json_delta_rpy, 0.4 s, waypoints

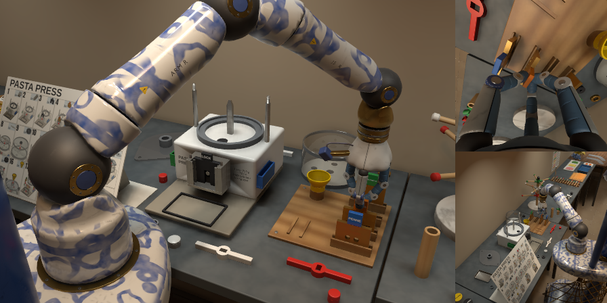R 399 -442 101, 0 1 -100, 97 -24 0, 3, tips 0 -13 146, 6 5 144, -5 5 145. Base. Camera -427 -347 654, 85 20 -48, 22 -97 -2

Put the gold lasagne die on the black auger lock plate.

{"arm": {"position": {"x": 0.2, "y": 0.0, "z": 12.1}, "rotation": {"roll": 0.1, "pitch": 0.0, "yaw": 0.0}, "grip": 0.20, "thumb": {"thumb_x": 0.0, "thumb_y": 27.8, "thumb_z": -18.8}, "index": {"index_x": -27.4, "index_y": -17.9, "index_z": -25.7}, "middle": {"middle_x": 29.1, "middle_y": -19.0, "middle_z": -29.0}}, "base": {"forward": 0.1, "left": -0.1, "turn_left": 0.0}}
